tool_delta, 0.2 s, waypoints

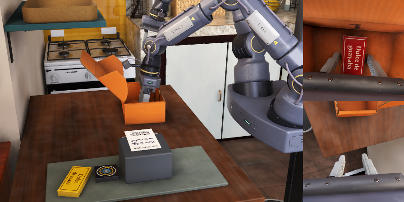R -13 361 1483, -28 96 -4, -95 -28 -15, 41. L -36 518 1261, -20 98 -3, -13 0 99, 68. Base. Camera 540, 0 37 93, 100 1 0

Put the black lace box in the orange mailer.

R500500500 L501499493 B500500500
